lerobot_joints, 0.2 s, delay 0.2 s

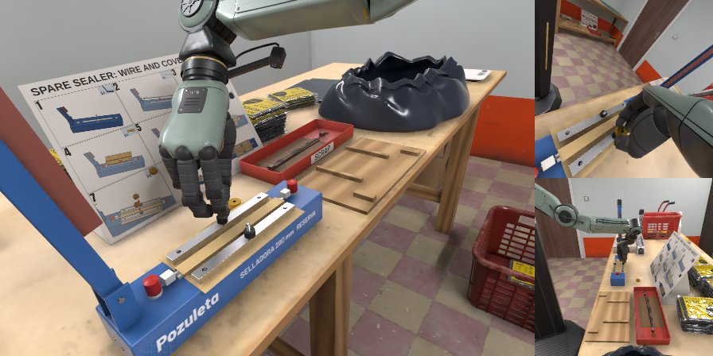R joints -76 44 39 35 -95 -107, 115 601 108, 0 0 -100, -100 -5 0, 15, tips 18 37 148, 31 72 150, 7 71 150, -14 51 67. Torso joints 759. Base. Camera -239 406 352, 83 28 -48, 27 -96 -9
{"j1.pos": -75.9, "j2.pos": 44.5, "j3.pos": 39.5, "j4.pos": 35.2, "j5.pos": -95.4, "j6.pos": -107.3, "grip.pos": 13, "thumb_x.pos": 18.4, "thumb_y.pos": 37.4, "thumb_z.pos": 148.2, "index_x.pos": 30.9, "index_y.pos": 71.6, "index_z.pos": 150.0, "middle_x.pos": 7.4, "middle_y.pos": 71.4, "middle_z.pos": 149.8, "ring_x.pos": -13.9, "ring_y.pos": 51.3, "ring_z.pos": 67.4, "t1.pos": 758.9, "forward.pos": 0.0, "left.pos": 0.0, "turn_left.pos": 0.0}

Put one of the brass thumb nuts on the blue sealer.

{"j1.pos": -76.0, "j2.pos": 44.9, "j3.pos": 37.7, "j4.pos": 35.1, "j5.pos": -94.1, "j6.pos": -108.2, "grip.pos": 0, "thumb_x.pos": 18.5, "thumb_y.pos": 53.2, "thumb_z.pos": 143.3, "index_x.pos": 28.9, "index_y.pos": 63.1, "index_z.pos": 146.8, "middle_x.pos": 7.3, "middle_y.pos": 63.4, "middle_z.pos": 146.4, "ring_x.pos": -13.8, "ring_y.pos": 50.5, "ring_z.pos": 67.9, "t1.pos": 758.9, "forward.pos": 0.1, "left.pos": -0.1, "turn_left.pos": 0.0}
